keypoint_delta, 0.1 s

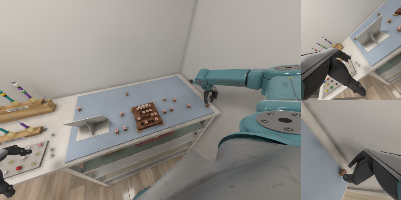R 395 497 483, 10 96 -25, 93 0 37, 15, tips 15 26 124, 16 68 125, 6 44 74. L -421 392 74, 0 100 0, 40 0 -92, 96, tips 15 12 123, 21 -106 124, 4 -106 125. Base. Head -35 45. Camera 552, 0 71 71, 100 0 0

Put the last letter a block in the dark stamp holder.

R501517496496500498504500502t500500500i499501500m500500500 L500500500 B500500500 E501500
